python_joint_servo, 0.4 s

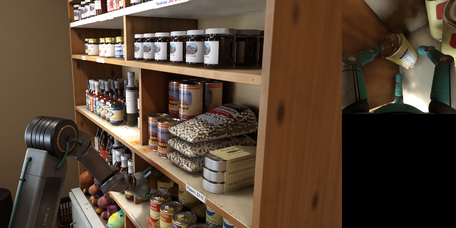R joints -36 16 124 -147 33 -60, 580 280 72, 87 24 -44, -29 -49 -83, 92, tips 0 -54 147, 46 27 147, -47 27 147. Torso joints 288. Camera 58 -724 622, 49 85 -21, 87 -50 0
arm.servo_j([-0.627, 0.275, 2.159, -2.561, 0.570, -1.050])
arm.gripper.move(0.092)
arm.move_thumb(0.000, -0.054, 0.147)
arm.move_index(0.046, 0.027, 0.147)
arm.move_middle(-0.047, 0.027, 0.147)
torso.move(0.288)

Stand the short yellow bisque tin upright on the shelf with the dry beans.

arm.servo_j([-0.610, 0.322, 2.085, -2.495, 0.551, -1.113])
arm.gripper.move(0.093)
arm.move_thumb(0.000, -0.055, 0.147)
arm.move_middle(-0.047, 0.028, 0.147)
